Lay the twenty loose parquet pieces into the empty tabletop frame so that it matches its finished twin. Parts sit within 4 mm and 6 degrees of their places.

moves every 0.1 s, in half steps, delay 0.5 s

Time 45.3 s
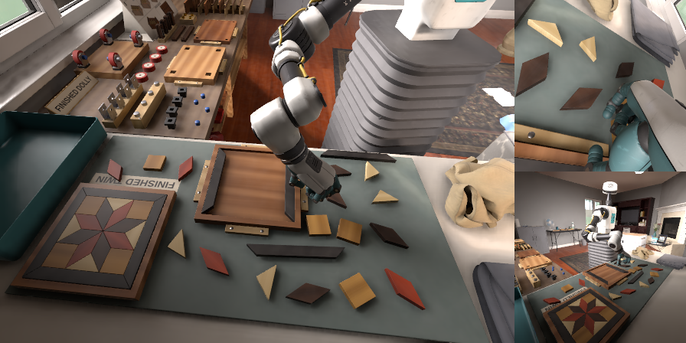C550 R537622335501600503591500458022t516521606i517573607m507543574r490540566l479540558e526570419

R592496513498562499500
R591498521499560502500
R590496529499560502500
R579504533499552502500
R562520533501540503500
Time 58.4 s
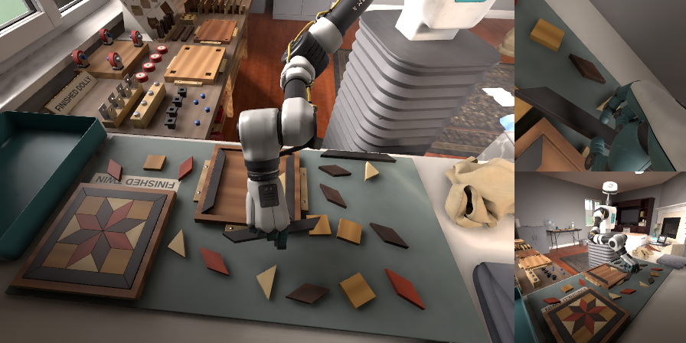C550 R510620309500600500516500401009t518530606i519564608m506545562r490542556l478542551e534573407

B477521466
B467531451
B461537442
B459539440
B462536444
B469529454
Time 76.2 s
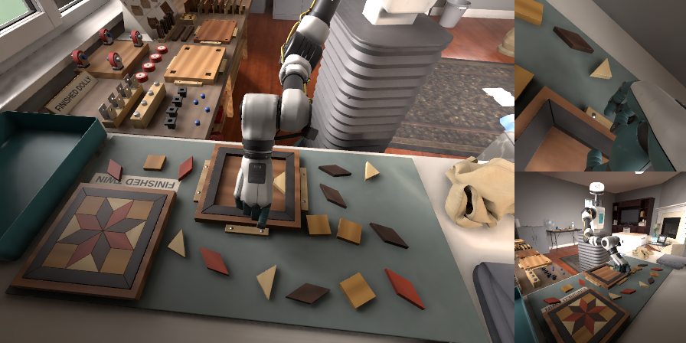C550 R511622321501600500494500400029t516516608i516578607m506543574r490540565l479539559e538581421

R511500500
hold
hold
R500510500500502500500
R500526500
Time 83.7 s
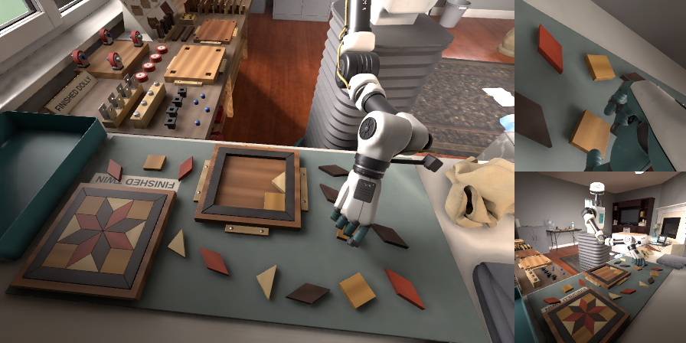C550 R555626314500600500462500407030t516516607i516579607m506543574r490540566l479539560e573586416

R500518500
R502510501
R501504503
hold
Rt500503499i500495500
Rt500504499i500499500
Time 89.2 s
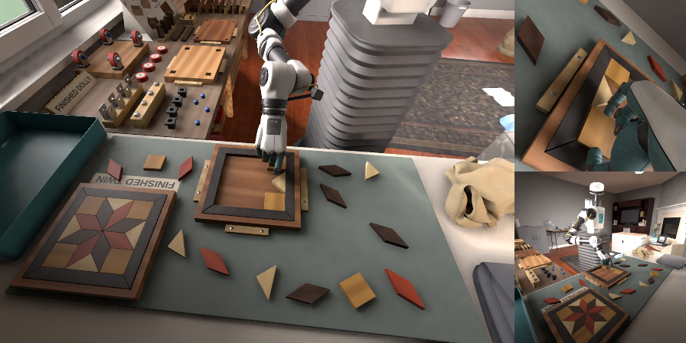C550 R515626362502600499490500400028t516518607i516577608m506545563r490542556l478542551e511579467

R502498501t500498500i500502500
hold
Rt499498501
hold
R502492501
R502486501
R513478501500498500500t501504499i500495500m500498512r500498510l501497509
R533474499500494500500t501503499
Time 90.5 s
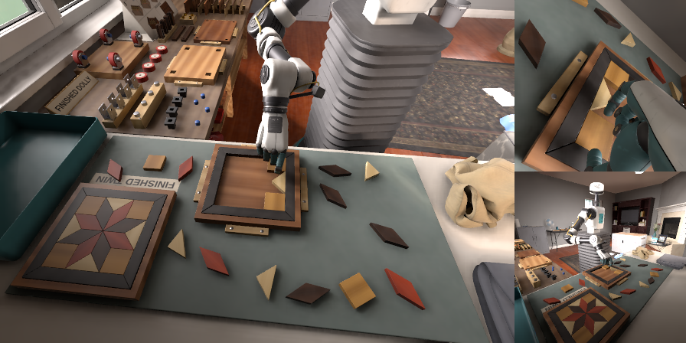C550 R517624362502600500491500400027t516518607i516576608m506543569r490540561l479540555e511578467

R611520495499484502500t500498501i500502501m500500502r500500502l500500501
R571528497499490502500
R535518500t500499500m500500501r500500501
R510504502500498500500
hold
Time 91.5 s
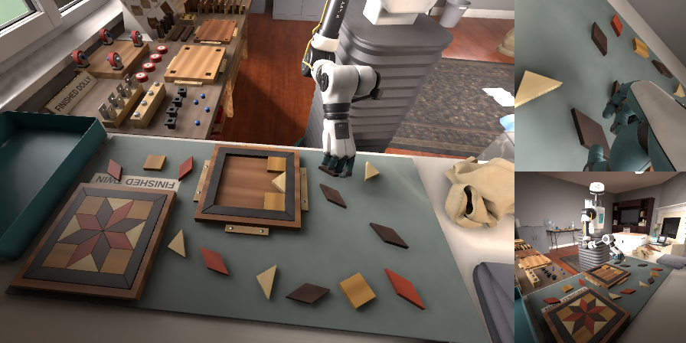C550 R556626359500600500510500401022t516521606i517573607m506544574r490540566l479539559e556603458

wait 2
R504508502500502500500
R504516500
R504522502
R502518501
R501512503
hold
R502498501
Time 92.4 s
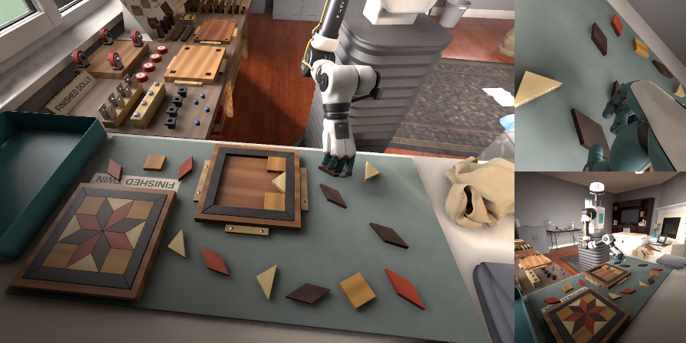C550 R556627359500600500510500400022t516521606i517573607m506544574r490540566l479539559e556603458

Rt501505500i500495500
hold
Ri500495500
Rt499499500i500499500
Rt500502499i501497499m500500498r500500499l500500499
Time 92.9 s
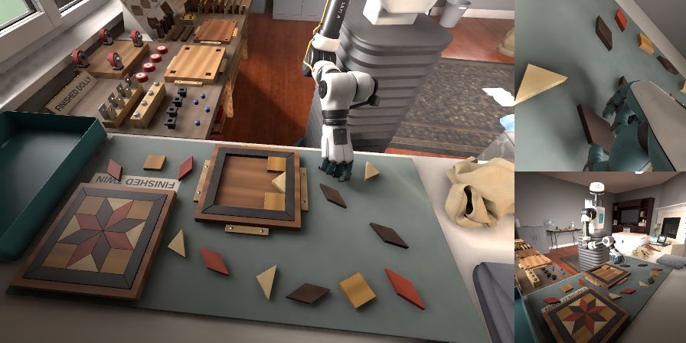C550 R556630359500600500509500400022t516521606i517573607m506544574r490540566l479539559e557603459

Rt500505498i501494498m500500497r500500497l501500497
Rt501507498i501493497m500500497
Rt501508497i501492497m500500497r500500497
Rm500500497r500500497l500500498
Rm500500497l500500498
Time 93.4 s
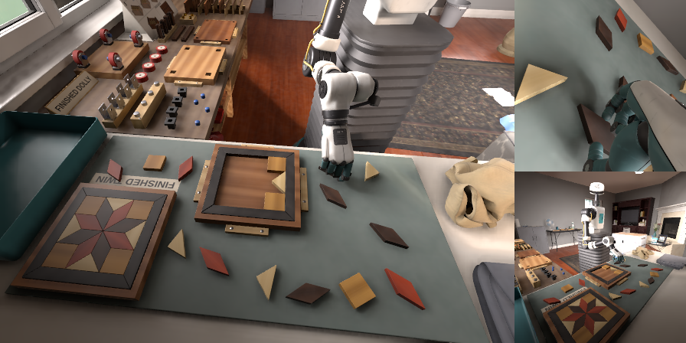C550 R556630359500600500509500400018t517523607i517569608m506544574r490540566l478539559e557603459

Rm500500497r500500497l500500498
Rm500500497r500500497l500501498
R502486501
R502470501m500500497r500501497l500501498
R492452499500498500500
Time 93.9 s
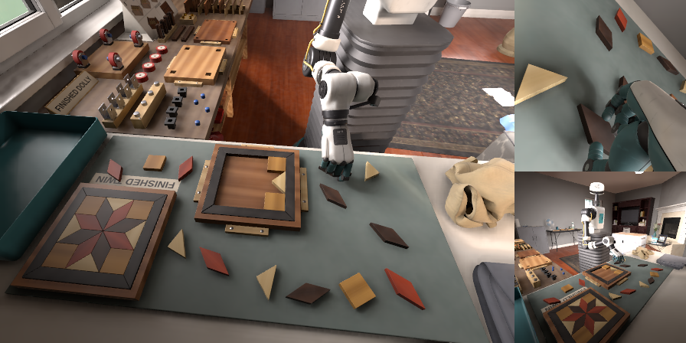C550 R556630359500600500509500400018t517524606i517569608m506544569r490540561l479540555e557603459

R473440497500490500500
R445448492500480500500m500501498r499501499l500501499
R419468487500470500500
R399488483500462500500
R382496481500456500500r500502499
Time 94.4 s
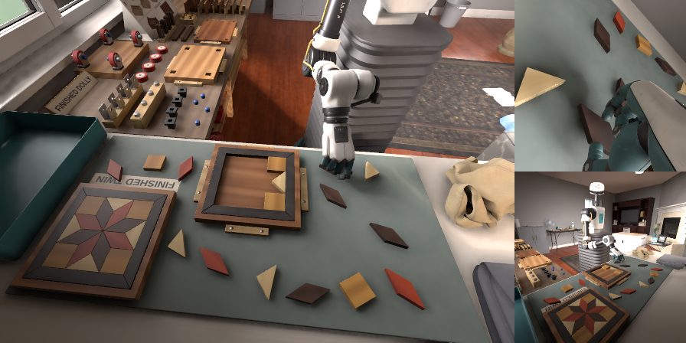C550 R556627359500600500510500400018t517524606i517569608m506544565r490541558l478541553e557603459

R374498480500454500500
R370496478500454500500
R380496480498458499500
R405506484499466497500
R435516490498474499500
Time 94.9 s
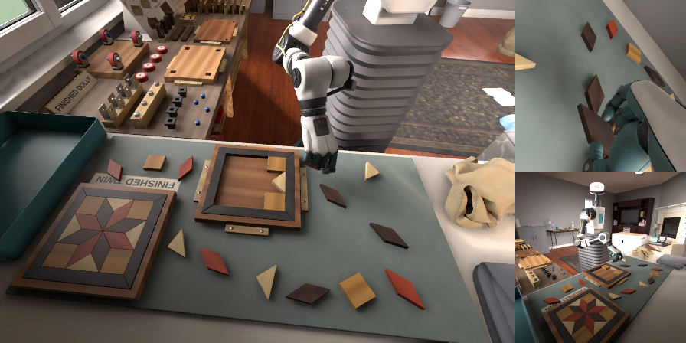C550 R539620356499600500531500405018t518524606i517569608m506545563r490542556l478542551e531593456

R467514495
hold
hold
R503496503500500500500
hold
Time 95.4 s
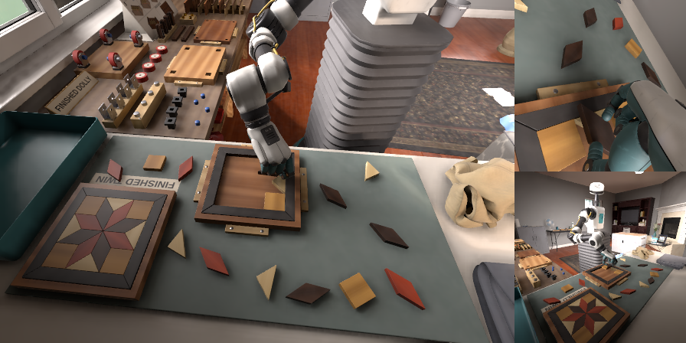C550 R512621351500600500560500420018t518524606i517569608m506545563r490543556l478542551e510574448

R501498503
R503502503499500502500
R504508506499502502500
R504512506
R503512503
R507506503
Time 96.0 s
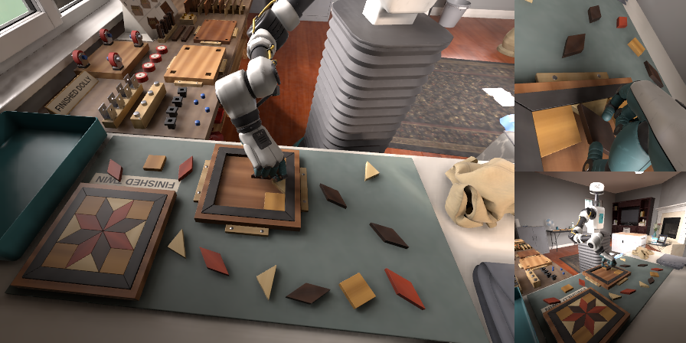C550 R509623351500600500564500423018t518524606i517569608m506545563r490543556l478542551e511573445

R511500505499498502500
hold
R506496502
hold
hold
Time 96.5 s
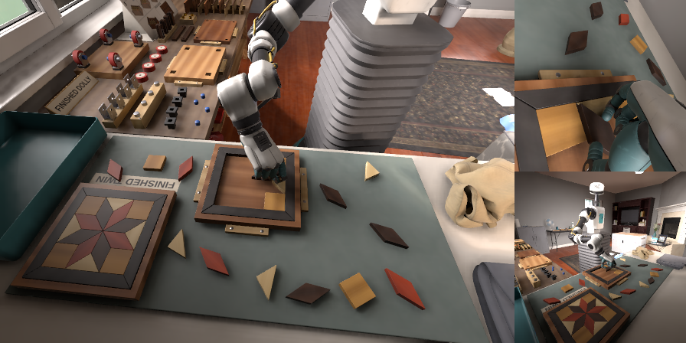C550 R509626351499600500563500422018t518524606i517569608m506545563r490543556l478542551e512575446

Rt500508498
Rt500504499i501496499
Rt500499500i500501500
Rt500497500i500503500
hold
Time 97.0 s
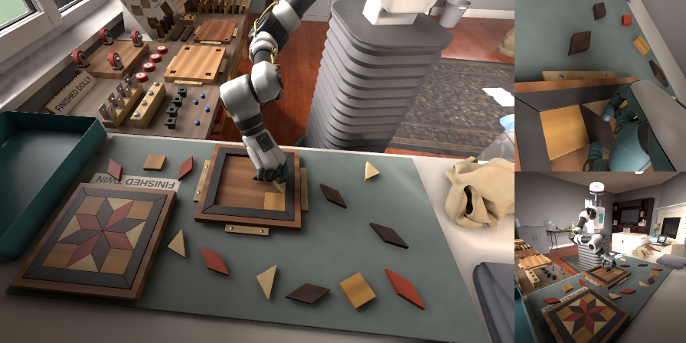C550 R510626351499600500564500423018t517524606i517569608m506545563r490543556l478542551e512575446

hold
hold
R501492503i500501500
R501482503i499501500
R514474504500498500500i499501500m500499502r500499502l500499501
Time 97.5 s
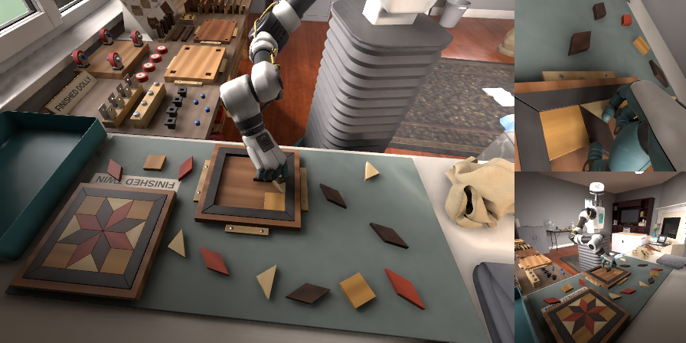C550 R510626351499600500564500423019t517523606i517570608m506545563r490543556l478542551e512575446

R533472505500494500500t499500500m500499506r500498504l501498503
R566480508500486500500r500497505l501497504
R599488511500478500500m500500506r500499506l501499505
R623494513501474498500m500500506
R630496511501472498500r500501503l500500503
R632496512500472500500m500500503r500500502
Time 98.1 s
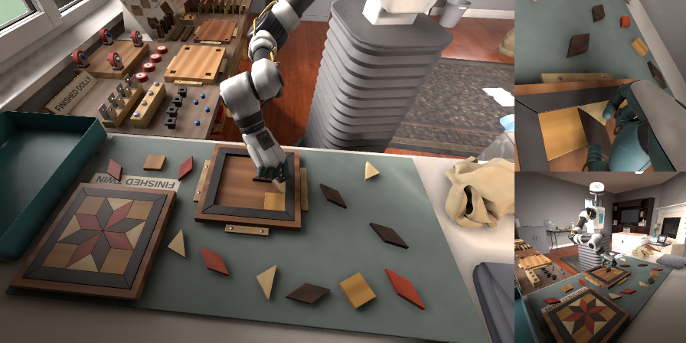C550 R512623352499600499564500423022t517521607i517573608m506544564r490543557l478541552e511574447

R632496512500470500500r500500502l500500502
R629496513500472500500m500500501
R629496513501472498500r500499501
R631496514501472498500r500499501
R629496513500472500500
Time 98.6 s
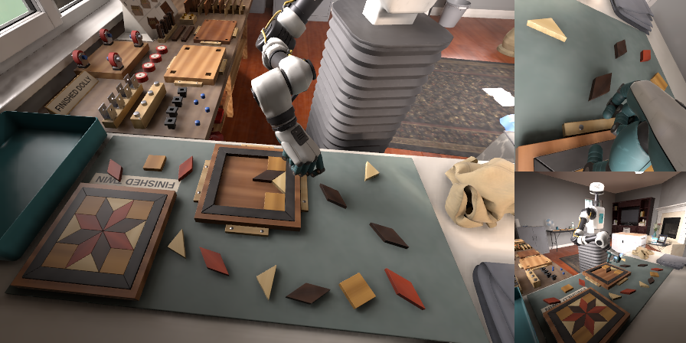C550 R536622354499600500577500436022t516521607i517573608m506544573r490541564l479539558e523585445

R615506511500474500500
R591522510502480501500
R558526507502488501500
R529516503500494500500
hold
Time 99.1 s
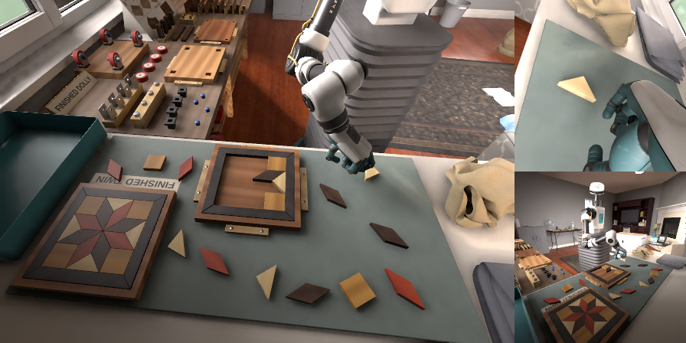C550 R567622356500600500590500456022t516521607i517573608m506544574r490540566l478539559e550596439

hold
hold
hold
R501506503
R499516502500502500500
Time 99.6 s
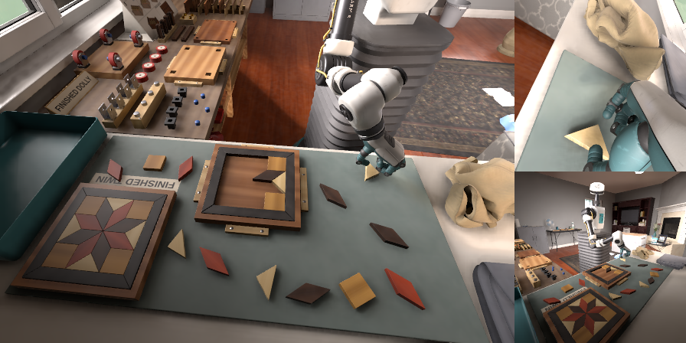C550 R583626357499600500594501467022t516521607i517573608m506544574r490540566l478539559e564599438

R499524502
R499520502
R502512501
hold
hold
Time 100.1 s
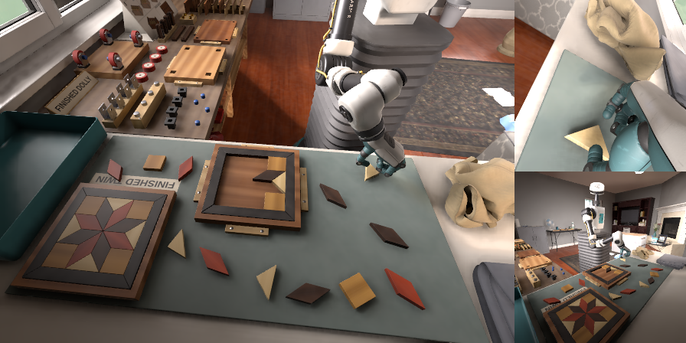C550 R583627357500600500594500467022t516521607i517573608m506544574r490540566l478539559e564599438

R501496503t501505500i501495500
hold
Ri501495500
Rt500499500i500499500
Rt499501499i500497499m500500499r500500499l501500499
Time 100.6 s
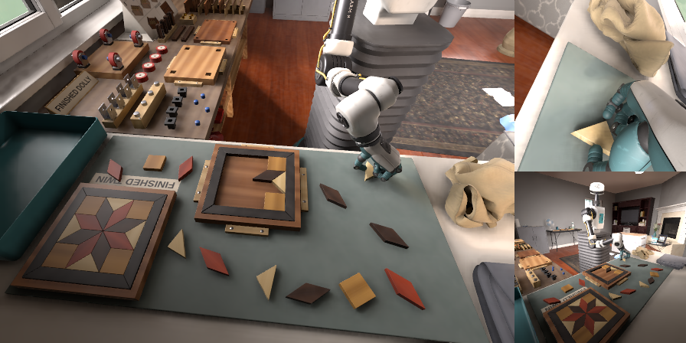C550 R582631357500600500594500467022t516521607i517573608m506544574r490540566l478539559e564599439

Rt500504498i501495498m500500497r500500497l501500497
Rt500506497i501494497
Rt500507498i501492497m500500497r500500497
Rt501508498m500500497r500500497l500500498
Rm500500497l501500498
Rm500500497r500500497l501501498
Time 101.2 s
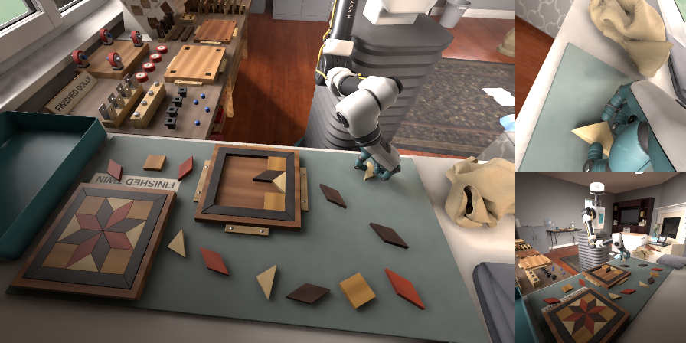C550 R582631358500600500594500467018t517524607i517569608m506544574r490540566l479539559e564599439

Rm500500497r500500497l500501498
R502488501
R502470501m500500497r500501497l500500498
R490452504
R470438509500496500500t500508497m500500497l500501498
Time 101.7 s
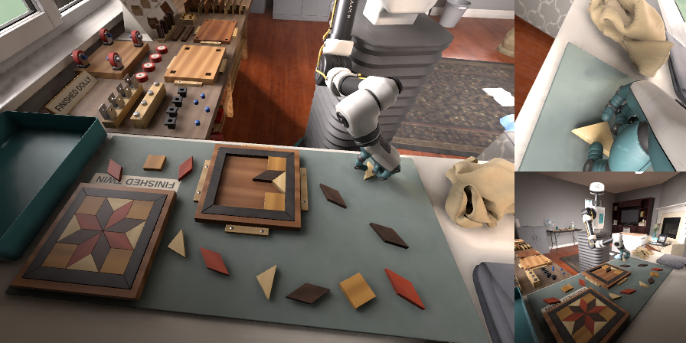C550 R582631358500600500594500467017t517524607i517569608m506544569r490540561l479540555e564599439

R435446520502492501500
R394466529500486500500m500501498r499501499
R365490537500482500500
R357496540501482498500r500502499
R357498540501482498500
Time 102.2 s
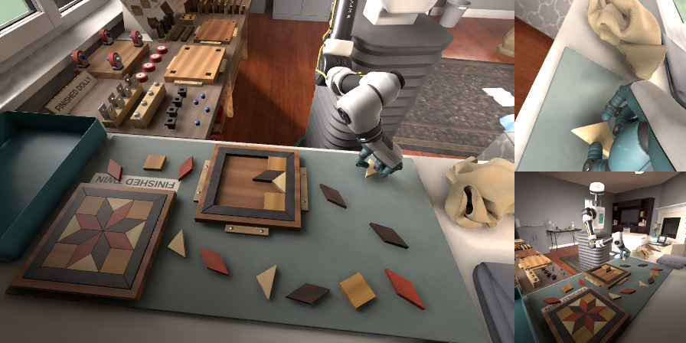C550 R581625358500600500594500467018t517524607i517569608m506544565r490541557l479540552e561598438

R357496540500482500500
R372496535500484500500
R397494528500486500500
R433496520
hold
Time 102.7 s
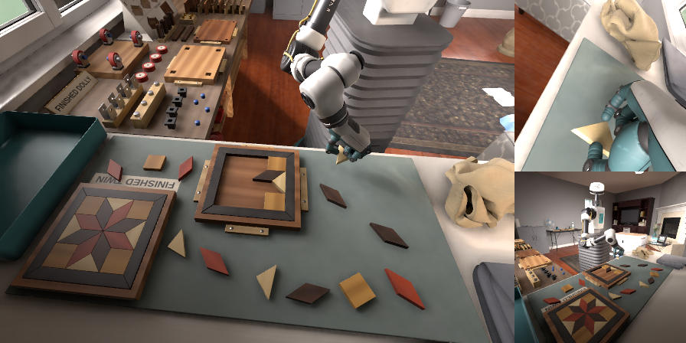C550 R554620365500600500598500479018t517524607i517569608m506545562r490542556l478542551e525587445

hold
hold
R502496501
hold
B503493500
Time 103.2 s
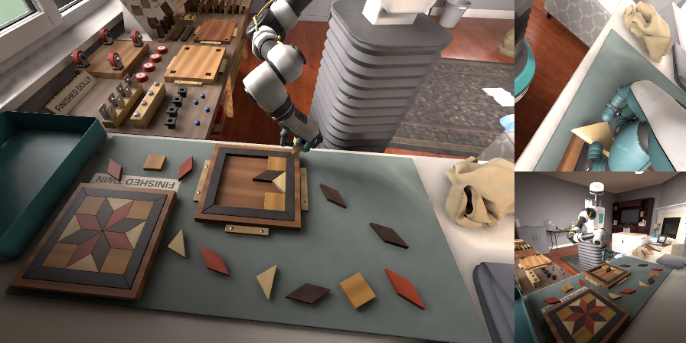C550 R529620372500600500599500489018t517524607i517569608m506545562r490543556l478541551e509573450

B508481500
B513466500
B518455500
R494502498 B521446500
B523442500
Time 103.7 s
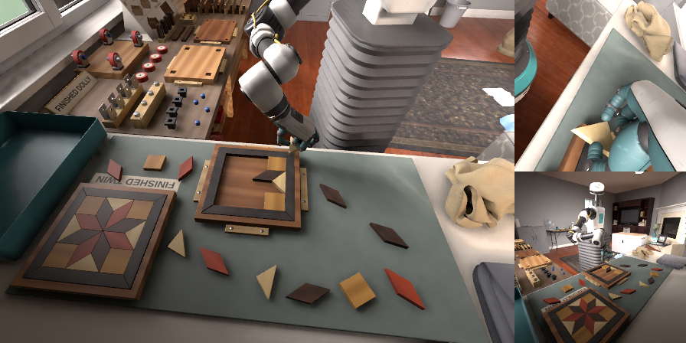C550 R529620372500600500599500489018t517524607i517569608m506545562r490543556l478541551e508573450

B523442500
B522446500
B519452500
B515463500
B510475500
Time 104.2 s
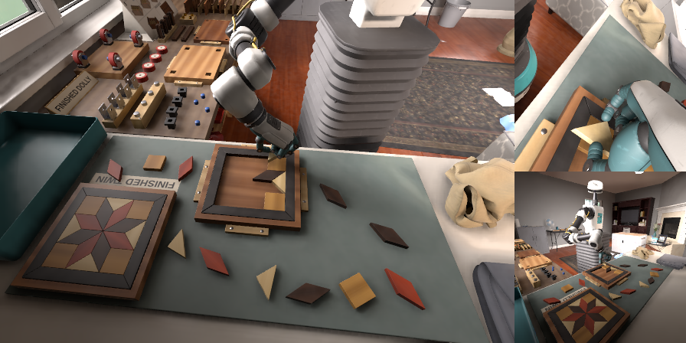C550 R511620364500600500599500489018t517524607i517569608m506545562r490543556l478541551e491573442

B505489500
hold
hold
hold
hold
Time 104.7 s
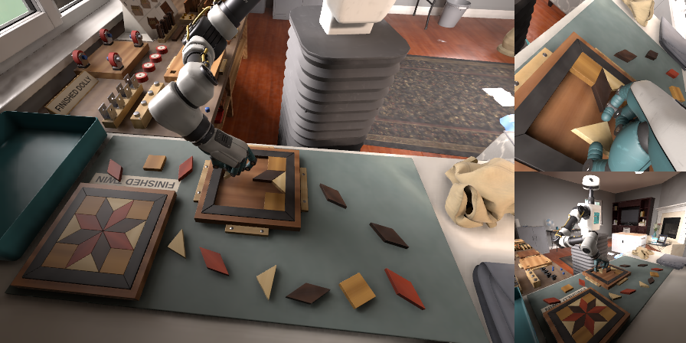C550 R484620350500600500599500489018t517524607i517569608m506545562r490543556l478541551e463573429

hold
hold
hold
hold
R501512503497492501500
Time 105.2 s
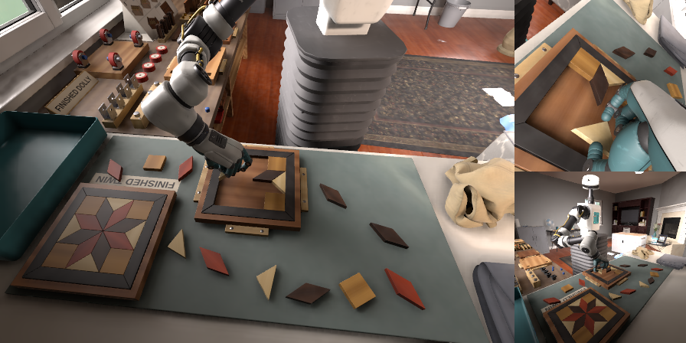C550 R484619350500600500599500489018t517524607i517569608m506545562r490543556l478541551e463573428

R498528504497484501500
R499532502
R499520502
R497508501
R495502502
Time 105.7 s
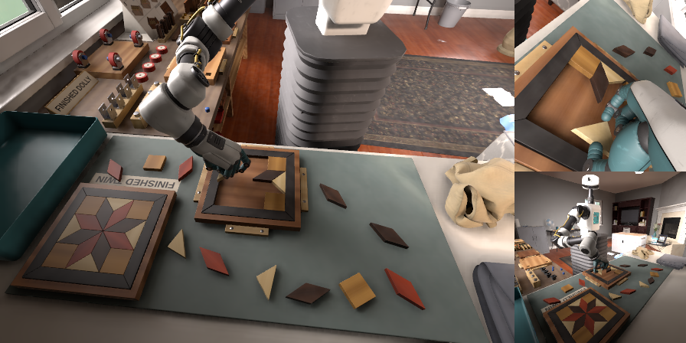C550 R483620350500600500599500489018t517524607i517569608m506545562r490543556l478541551e463573428

R495498502
hold
Rt499508497i502491496
hold
hold
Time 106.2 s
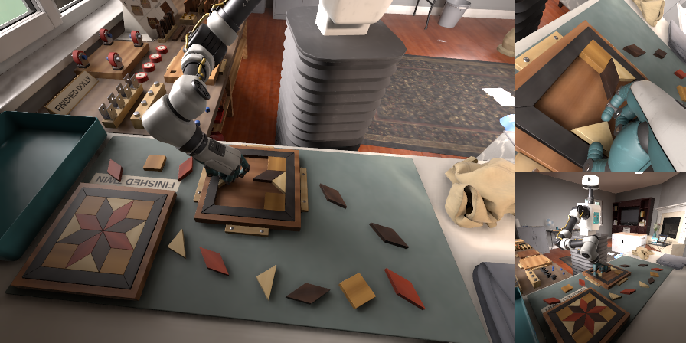C550 R483626350500600499600500496018t517524607i517569608m506545562r490543556l478541551e467577426

Rt500504499i501495498
Rt500499500i499500500
Rt500498500i499502500
Rt499496501i499504500
Rt500497500m500499502r500499501l500499501
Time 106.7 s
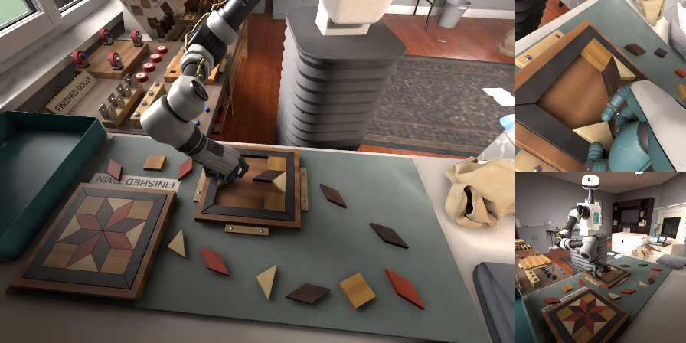C550 R482626350500600499600500496018t517524607i517569608m506545562r490543556l478541551e467576426

Rm500499506r500497503l501498503
Rt500500499r500498506l500498505
Rm500500506l500499503
R502492501m500500506r500500503l500500502
R502484501m500500505r500500502l501500502
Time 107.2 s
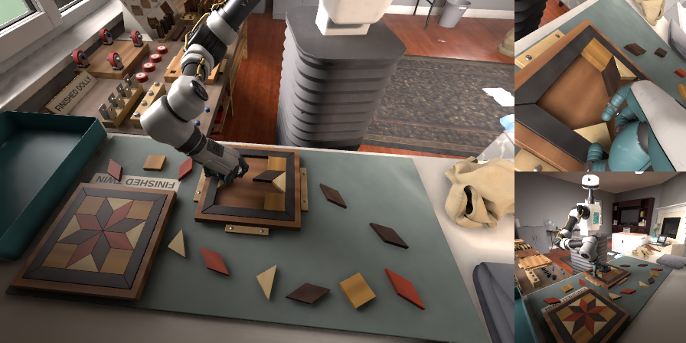C550 R482626350500600499600500496021t517522607i517571608m506545562r490543556l478541551e467576426

R511476494498502499500t499495501i499505500m500500504r500500502
R526474480498510499500
R552478455500522500500r500500502l500500502
R579486425500536500500r500500502
R601494404500546500500l500500502
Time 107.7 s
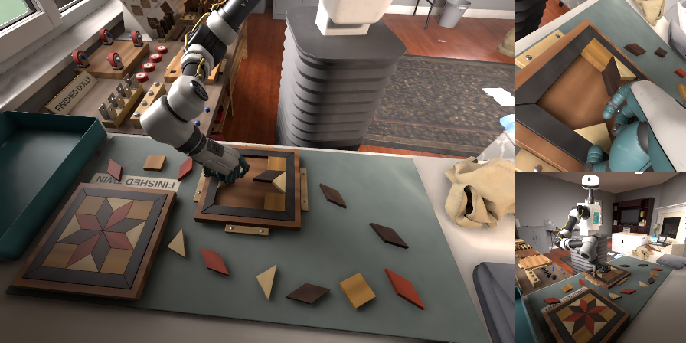C550 R482625350500600499600500496023t517521606i516573608m506544572r490540562l478539556e466576426

R611496397500550500500r500500502
R611496397500550500500
R611496397500550500500
R608496398499550502500
R608496398499550502500
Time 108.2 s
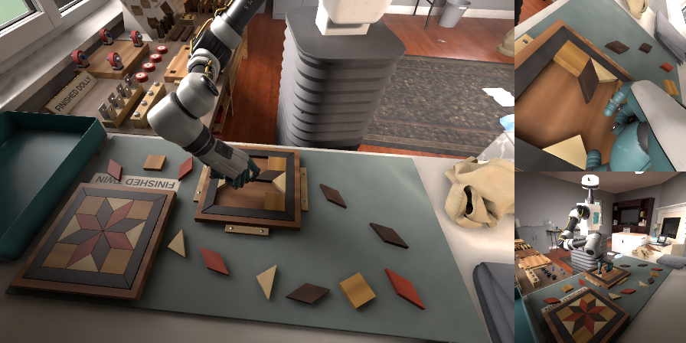C550 R490622342500600499599500484030t516516607i516578608m506544574r491540565l479539558e472580422

R609496396499550502500
R611496397497550501500
R611496397497550501500
R607498400497550501500
R596506410499544502500
